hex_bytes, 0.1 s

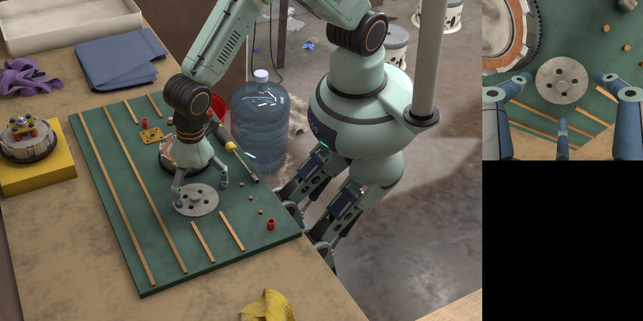R -106 871 878, 0 100 0, 50 0 -87, 106, tips 0 -61 147, 53 30 147, -53 31 147. Base. Camera 940, 0 67 74, 100 0 0

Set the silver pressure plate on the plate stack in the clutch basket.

801800866800800800404800800800800800800800800800800800800
